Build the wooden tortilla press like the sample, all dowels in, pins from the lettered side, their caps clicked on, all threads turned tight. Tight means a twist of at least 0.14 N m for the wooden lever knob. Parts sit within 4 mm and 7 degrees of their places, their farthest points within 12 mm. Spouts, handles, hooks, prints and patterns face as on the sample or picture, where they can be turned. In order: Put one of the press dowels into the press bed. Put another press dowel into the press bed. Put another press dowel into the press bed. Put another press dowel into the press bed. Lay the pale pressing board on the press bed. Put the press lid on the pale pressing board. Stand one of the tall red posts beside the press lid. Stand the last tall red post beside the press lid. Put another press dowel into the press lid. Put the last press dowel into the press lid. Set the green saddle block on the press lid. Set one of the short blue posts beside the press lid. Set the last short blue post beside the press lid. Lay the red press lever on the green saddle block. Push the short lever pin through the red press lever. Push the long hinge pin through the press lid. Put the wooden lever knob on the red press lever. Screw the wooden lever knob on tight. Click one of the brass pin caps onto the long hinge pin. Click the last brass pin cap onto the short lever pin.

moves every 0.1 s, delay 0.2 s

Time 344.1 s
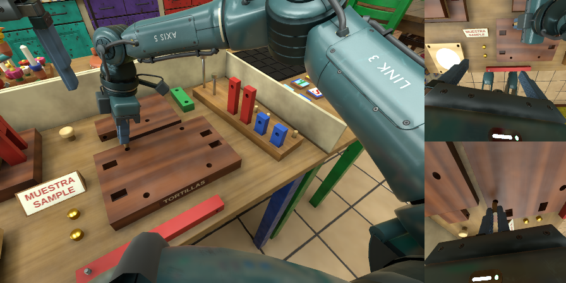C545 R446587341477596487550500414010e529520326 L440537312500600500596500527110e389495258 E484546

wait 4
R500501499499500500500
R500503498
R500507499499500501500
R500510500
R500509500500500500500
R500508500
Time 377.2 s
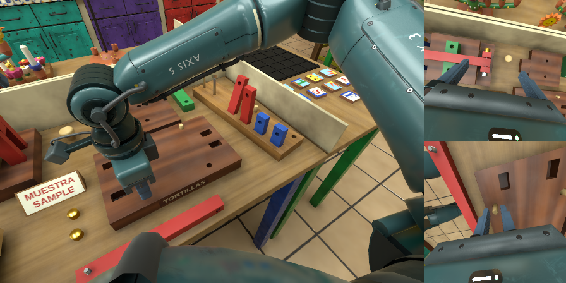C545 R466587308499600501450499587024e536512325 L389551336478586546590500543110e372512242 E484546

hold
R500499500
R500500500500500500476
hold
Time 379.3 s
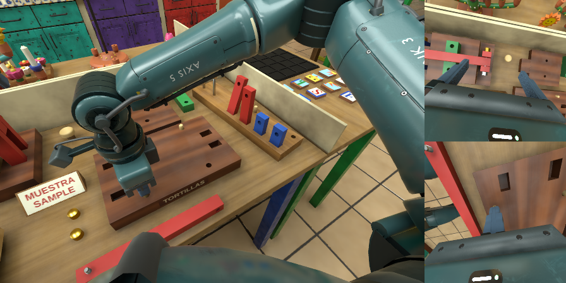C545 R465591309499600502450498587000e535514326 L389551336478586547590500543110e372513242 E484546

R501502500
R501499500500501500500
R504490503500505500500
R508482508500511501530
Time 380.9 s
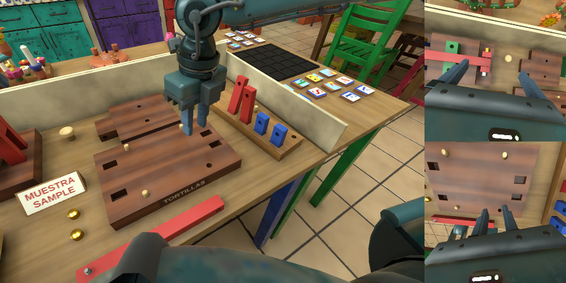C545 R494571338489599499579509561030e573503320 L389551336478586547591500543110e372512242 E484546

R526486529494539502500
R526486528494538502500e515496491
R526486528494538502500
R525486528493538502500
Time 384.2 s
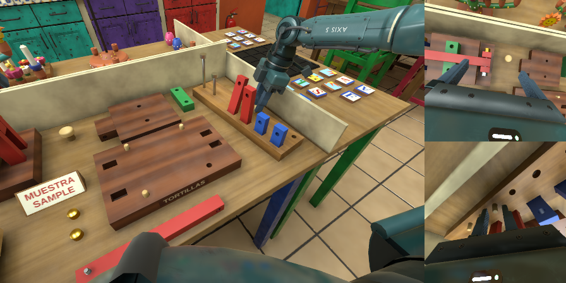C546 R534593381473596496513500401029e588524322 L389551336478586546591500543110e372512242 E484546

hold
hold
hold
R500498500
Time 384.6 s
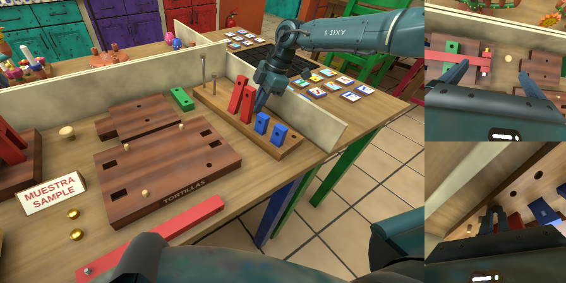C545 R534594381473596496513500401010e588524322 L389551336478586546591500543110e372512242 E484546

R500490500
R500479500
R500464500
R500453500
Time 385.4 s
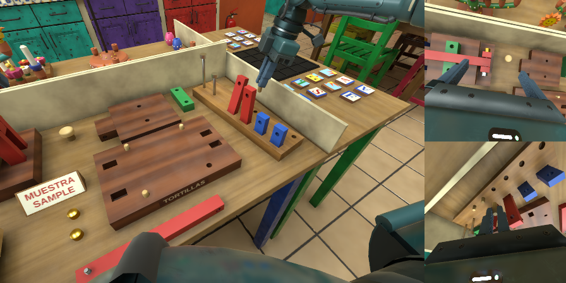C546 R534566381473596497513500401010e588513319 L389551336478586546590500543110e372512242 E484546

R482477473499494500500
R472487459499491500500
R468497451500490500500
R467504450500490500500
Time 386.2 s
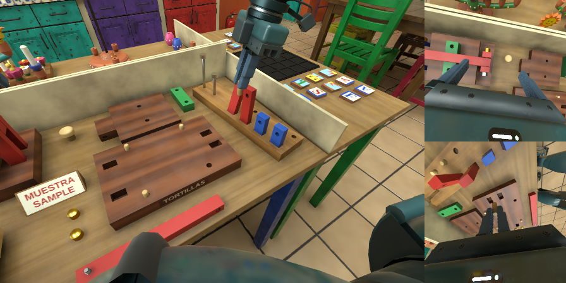C546 R512561349476597491536500407010e589506314 L389551336478586546590500543110e372512242 E484546

R475540461500492500500
R476538462499492501500
R482533472499494501500
R490527483500496501500
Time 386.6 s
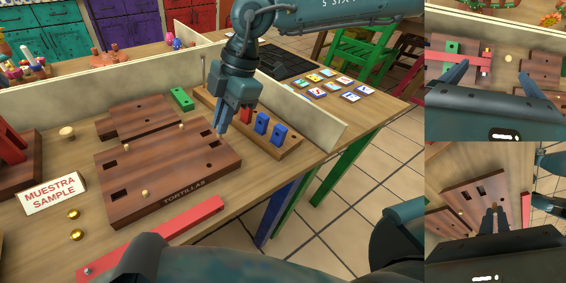C545 R501578332477597488547500412010e584508318 L389551336478586546590500543110e372512242 E484546

R496518492
R499510498
hold
hold
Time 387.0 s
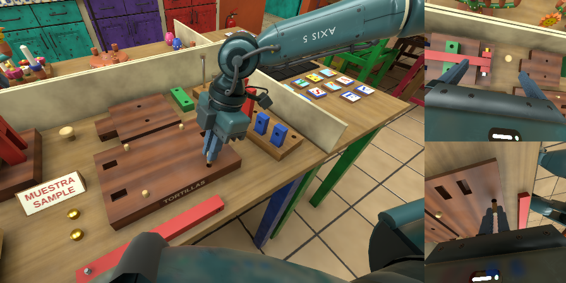C545 R498587327477596487550500413010e581511321 L389551336478586546591500543110e372512242 E484546

R500500500
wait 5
R499501500
R499503500
R499507500
R500510500
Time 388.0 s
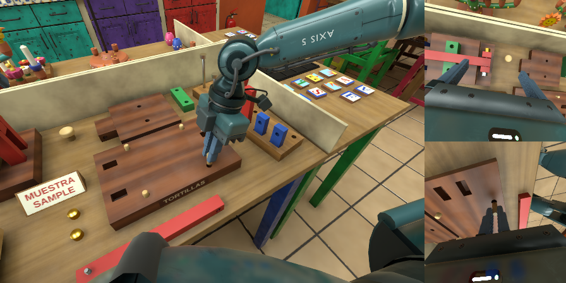C545 R498587327477596487550500413010e581511321 L389551336478586546590500543110e372512242 E484546

R500509500
R501507500
R501507500500500500500
hold
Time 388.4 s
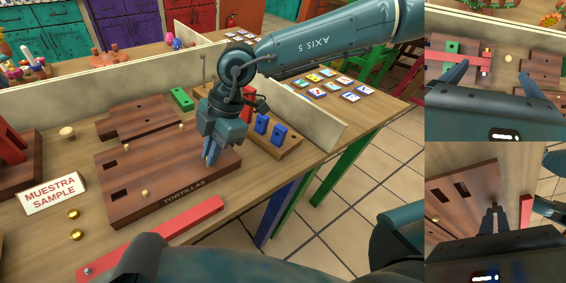C545 R497590327476596487550501413010e580512322 L389551336478586547590500543110e372512242 E484546

hold
R500503500
R500500500500500500514
hold
hold
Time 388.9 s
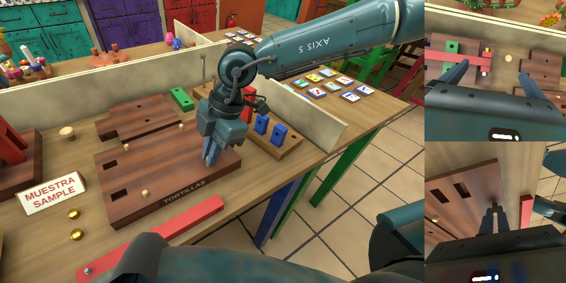C545 R498590327476596487550501413012e580512322 L389551336478586546591500543110e372512242 E484546

hold
R499498500
R498492499
R496486498
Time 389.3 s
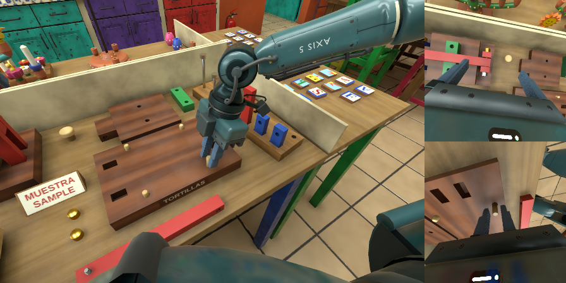C546 R497590327476596487550501413024e580512322 L389551336478586546590500543110e372512242 E484546

R497488497
R498493498
R499497500
hold
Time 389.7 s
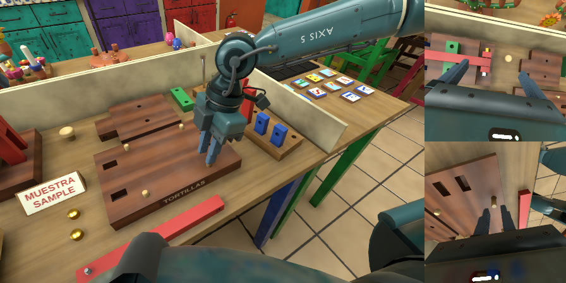C545 R496585326476596487550501413024e580510321 L389551336478586546590500543110e372512242 E484546

hold
R500500500500500500476
hold
hold
hold
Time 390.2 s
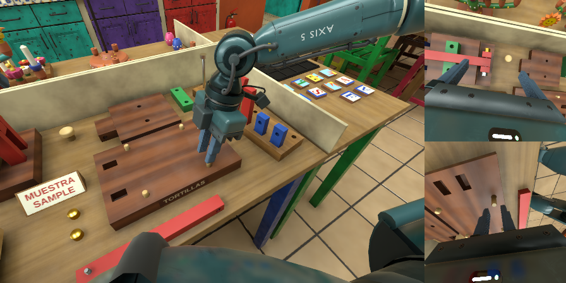C545 R496585326476596487550501413017e580510321 L389551336478586546591500543110e372512242 E484546

hold
hold
R500501500
R500505500
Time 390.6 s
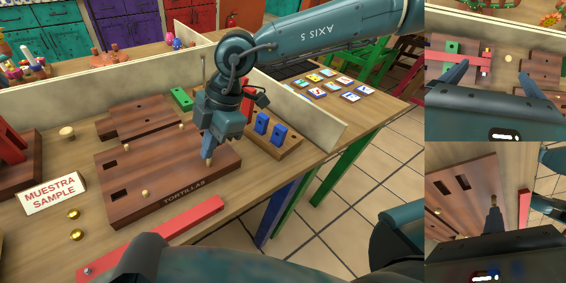C545 R496585326476596487550501413000e580510321 L389551336478586546591500543110e372512242 E484546

R500511500e497501501
R500514500
R501516499
R502522499
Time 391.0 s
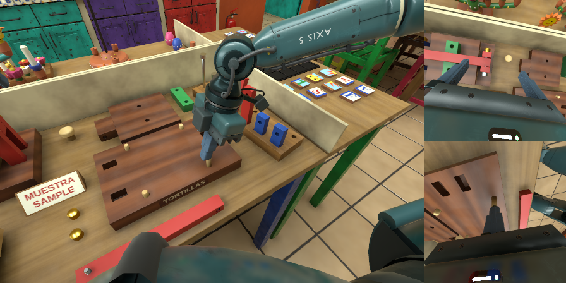C545 R496586327475596488550502413000e579510322 L389550336478586547590500543110e372512242 E484546

R502524499
R502521499
R501518499
hold
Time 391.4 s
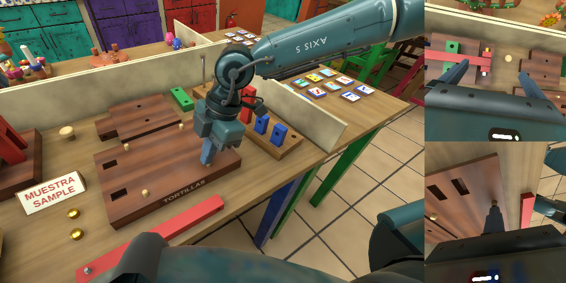C545 R496590327475596488550502413000e579511322 L389550336478586547591500543110e372512242 E484546

hold
R501510499
R501505500
R501502500
R501498500
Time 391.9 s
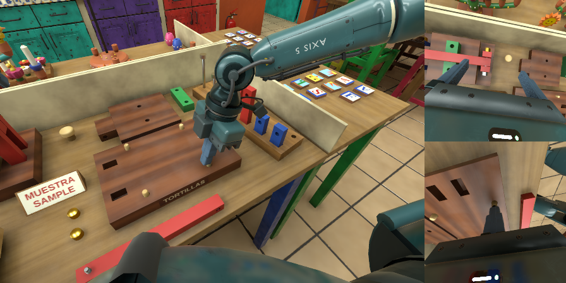C545 R496590327476596488550502413000e579511322 L389551336478586547591500543110e372512242 E484546

R501489500
R500481499
R500482499
R501489500
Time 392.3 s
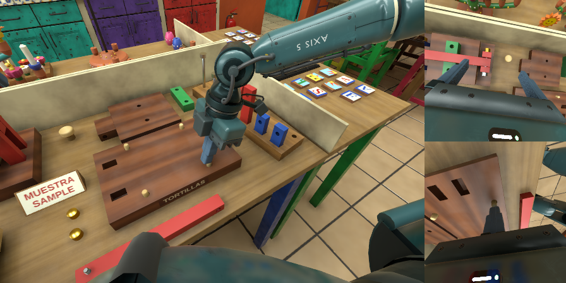C546 R496587326476596487550501413000e580509321 L389550336478586546591500543110e372512242 E484546

R501495501
hold
hold
hold
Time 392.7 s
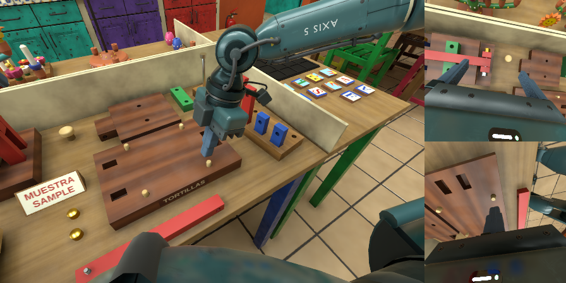C545 R497583326476596487550501413000e581508320 L389550336478586546591500543110e372512242 E484546

B496501505
B487505518
B475509535
R499499498 B465512550
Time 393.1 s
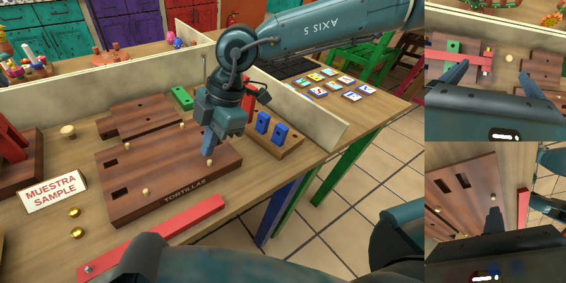C546 R496583326476596487550501413000e580508320 L389551336478586546590501543110e372512241 E484546

B459514558
B459514558
B464512551
B473508538
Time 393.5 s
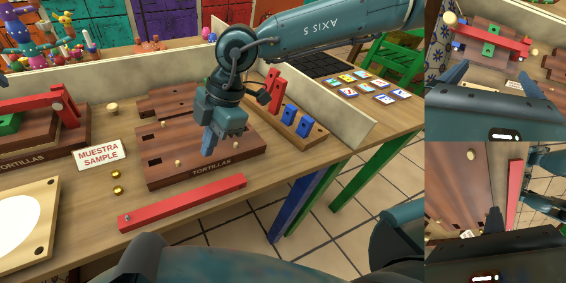C545 R497583326476596487550501413000e581509320 L389550336478586547590500543110e372512242 E484546

B486504520
hold
hold
hold
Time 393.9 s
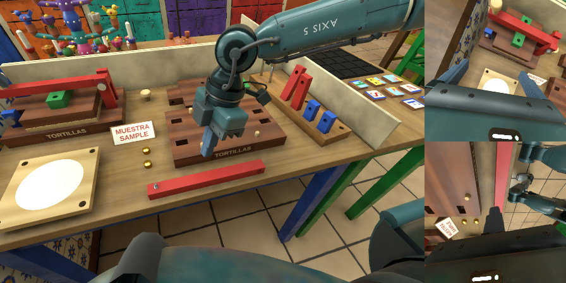C545 R497583326476596488550501413000e580508321 L390550336478586547591500542110e372512243 E484546

hold
hold
hold
Re502509503
R500500499e506520506
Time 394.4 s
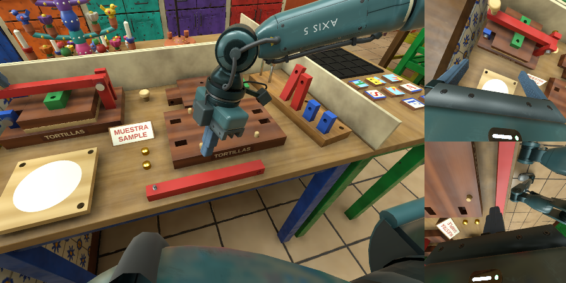C546 R496583326476596487550501413000e580508320 L389550336478586546590500543110e372512242 E484546

Re507528508
Re506531508
R499501500e505531507
R499501499e502531506
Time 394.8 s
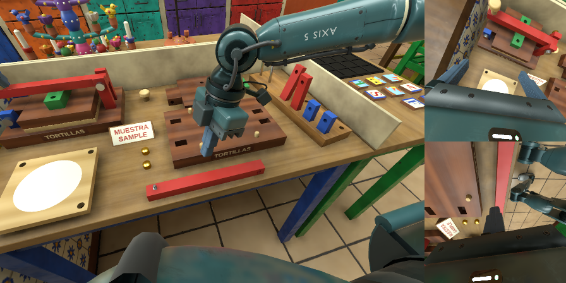C545 R497583326476596487550501413000e583520323 L390550336478586547591500543110e372512242 E484546

Re501531505
R500500499500499500500e500530504
Re499529503
R499500500e497531503 Le500502500
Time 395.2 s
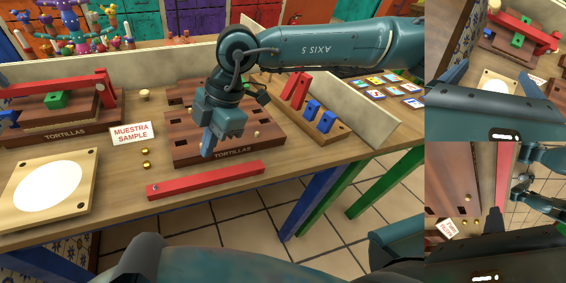C545 R497583326476596488550501413000e584533325 L389550336478586546590500543110e372512242 E484546

Re495531502
Re495526501
hold
hold
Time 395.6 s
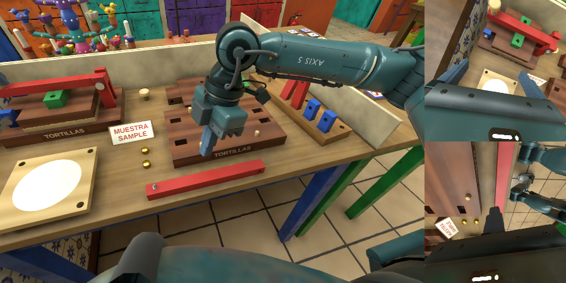C545 R497582326476596488550501413000e583545326 L390550336478586547591500543110e372512242 E484546

hold
hold
R488501499500501498540 L499507495499493496470
R475501498500503496540 L499515489498486491500
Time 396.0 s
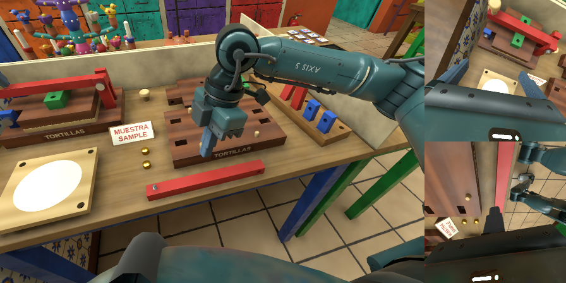C545 R497583326476596488550501413000e583546326 L389550336478586546591500543110e372512242 E484546

R460502498501505494540 L497526483496478486500
R450502497503506493540 L496532479495471483500
R444502497503507493540 L495535477494468483500e496508494
R441502497503507493540 L496537476493466483500
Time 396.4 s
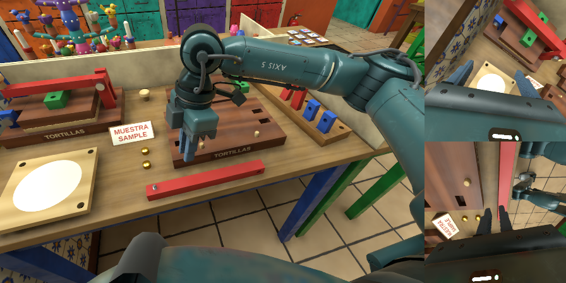C546 R480583325483598490544498410026e563544332 L388560330482592535571488569082e370516240 E484546

R441503497504507492540 L496536477492465485500
R441502498504507492536 L496536477491464488500
R442504498504507493500 L496535477491464490500
R446507498504507494500 L496534477491465491500
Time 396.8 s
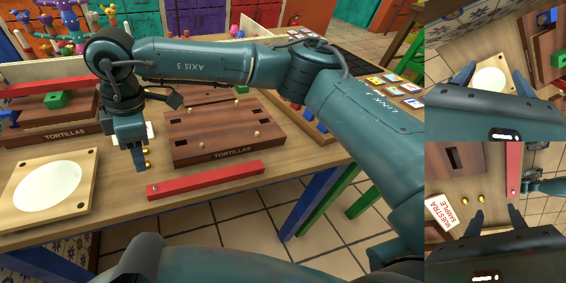C546 R457584324494600495535497406058e539540331 L386575320489598518529486595080e369519239 E484546

R458512498503505496500 L496531481492471493500
R473516499503503498500 L498526486493479496500e499504501
R487514501 L500517493496488498500e500500501
R496509501500501500500 L500510498
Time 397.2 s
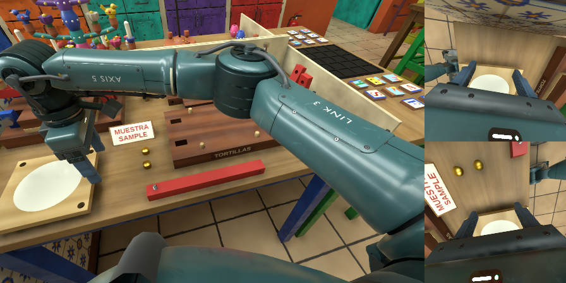C545 R436590323503600499526498403080e509539319 L385591311497600500478500597080e368525239 E484546

hold
R500501500 L500501500
hold
hold
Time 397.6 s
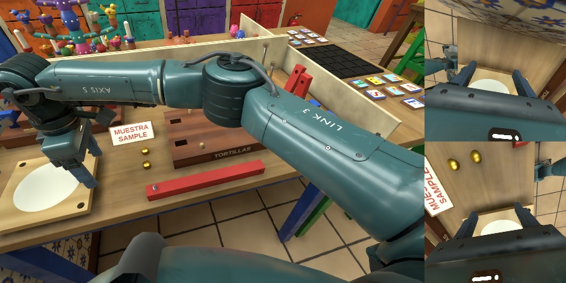C545 R434592323503600499525498403080e508540318 L385593310497600498474501597080e368525239 E484546

hold
hold
R500500501 L500500501
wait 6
R501506500 L501506501
R502512500 L501513502
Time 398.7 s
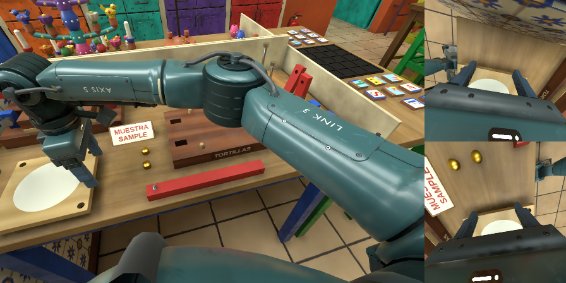C545 R434592324503600499525498403080e508540318 L385593310497600499474501597080e368525239 E484546

R502514501 L500515501
R500513500 L500514500
R500509499 L500510500e499507501
R499505499 L501507500e498510499
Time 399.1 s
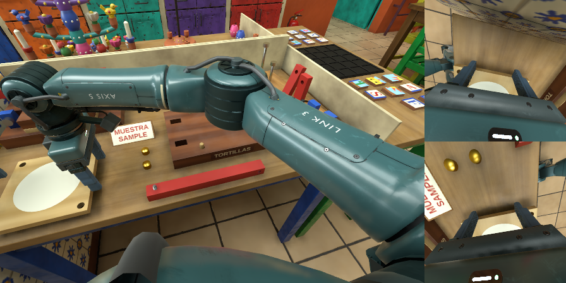C546 R435597324503600499525498403080e508543318 L385598311497600498474501597080e368526241 E484546

R496502499 L504503501e499506500
R493501498 L507501502e501499504
R493500498 L507500503
R492500498 L508500503
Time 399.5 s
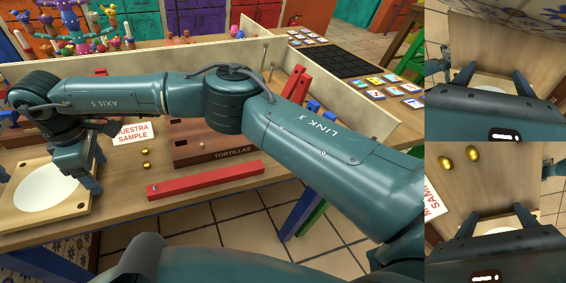C545 R434599323503600499525498403080e507543317 L386601311497600498474501597080e367528241 E484546

L509500503
R492498497500501503500 L509498503
R493490497500501503500 L511489503
R498480499 L515480505
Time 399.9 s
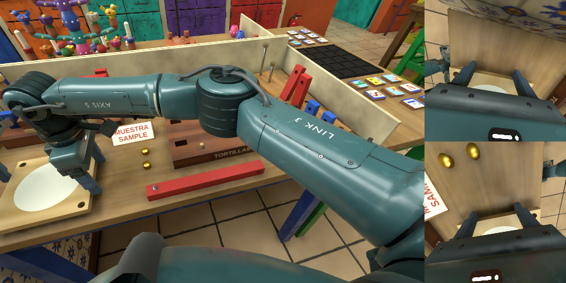C545 R434599324505600499526498403080e506543317 L386601311495600498474501597080e368528242 E484546

R512477506 L529478512
R526481513 L544481520
R535485518 L552485524
R538488519 L555489525e517487537
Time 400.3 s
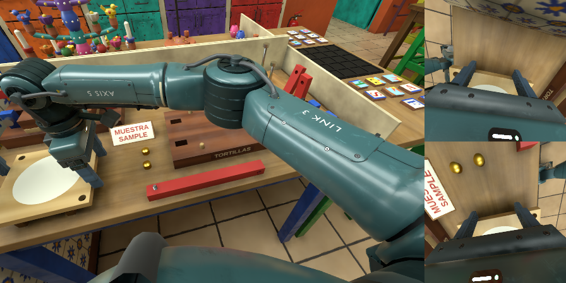C545 R440592327505600501526499403080e514540322 L392594314495600498474501596080e370525248 E484546

R538490519 L556490526e521486539
R539491520 L556490526e524488539
R538490519 L556491526
R539490519 L556491526
